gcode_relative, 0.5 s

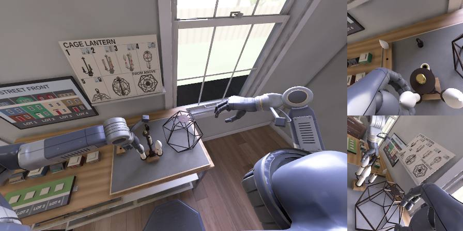R 383 -333 313, 22 27 -94, 60 72 35, 36, tips 15 21 124, 23 72 125, 6 72 125, -10 40 66, -21 39 59. L 409 65 177, -26 -25 -93, -87 -36 34, 28, tips 15 -24 124, 24 -68 125, 6 -67 125, -10 -40 61, -21 -40 55. Base. Camera 109 -23 706, 65 -19 -74, -28 -96 0

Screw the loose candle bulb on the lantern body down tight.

T1 G91 G1 X0.0 Y0.0 Z0.0 A0.0 B0.0 C0.0 S35.4
T2 G91 G1 X1.1 Y-1.5 Z-0.3 A0.2 B0.2 C-43.0 S13.3
T2 M100 (thumb) -0.5 7.8 2.6
T2 M100 (index) 0.8 -4.3 1.2
T2 M100 (middle) 0.6 -2.6 0.9
T2 M100 (ring) 0.5 -0.6 -1.9
T2 M100 (little) -0.4 -0.1 -1.4
